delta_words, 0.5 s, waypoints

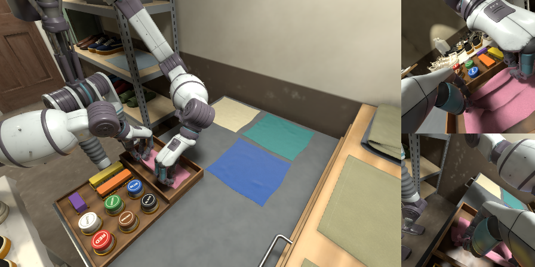R -248 563 545, -7 99 -9, 67 11 74, 0, tips 20 41 153, 28 60 154, 7 57 153. L -119 565 437, -6 99 -9, 66 11 74, 0, tips 24 -60 151, 30 -80 153, 6 -67 154. Base. Camera 606, -1 64 77, 100 2 0

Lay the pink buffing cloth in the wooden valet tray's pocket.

R right 0 open 22t501494501i502520501m499523502 L right 0 open 25t497526503i500500501m500487500 B500500500
